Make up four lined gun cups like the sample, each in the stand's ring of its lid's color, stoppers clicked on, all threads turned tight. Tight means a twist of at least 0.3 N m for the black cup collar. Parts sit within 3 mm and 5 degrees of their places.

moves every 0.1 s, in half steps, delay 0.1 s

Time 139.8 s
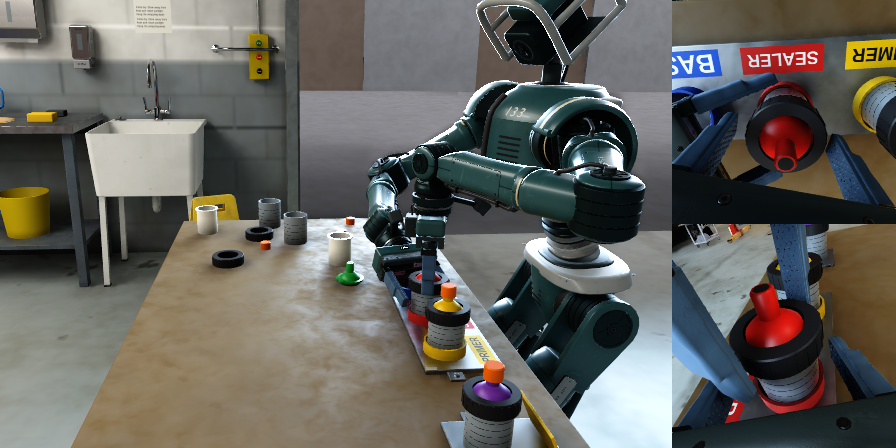C517 R542614501532535412406500466082e534586624 L541607501500600500482500402084e587554443

R469476567517504504500 L500492500
R457476581522506505500 L501480498
R449478588521506506500 L500462500500494500500
R447478591517504504500e494444570 L499442504500482497500
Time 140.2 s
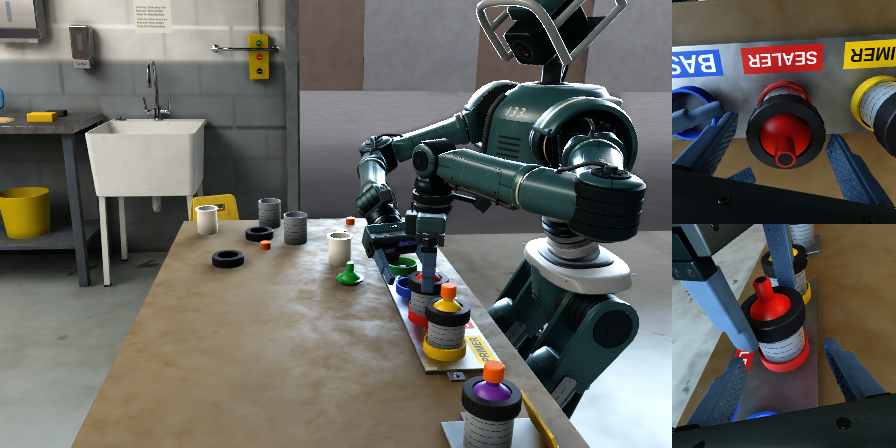C517 R535609515527546415405501470073e528572637 L541605501500600500482500402084e587554443

R445480589517504504500 L496436515499474494460
R445482589521504506500 L493440528499468494460
R445482589522506505500 L489454542499466494460
R444480591523506503500 L485470557499464494467
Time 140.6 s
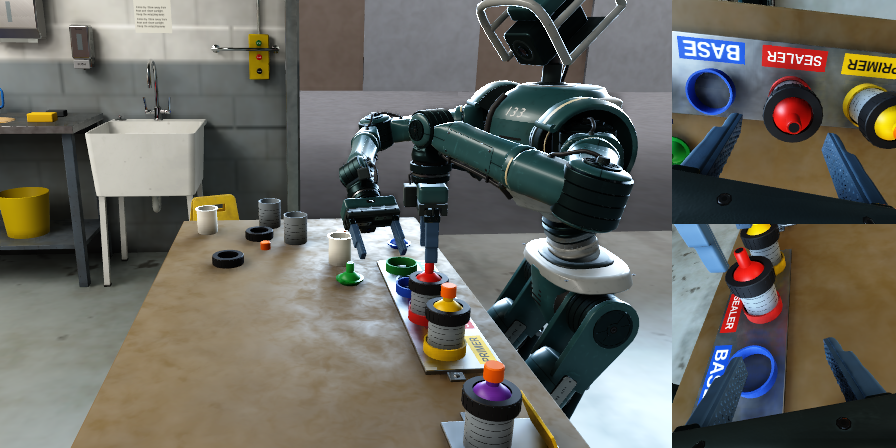C517 R523605535521559422403501474073e528560651 L540592504503600501500501400072e581551445

R444482591523506503500 L480490572501464493500
R442482590525506505500 L476506586502464494500
R444484591525506505500e515458535 L473518594504466495500
R443486593523506503500e514460530 L472526598504466495500
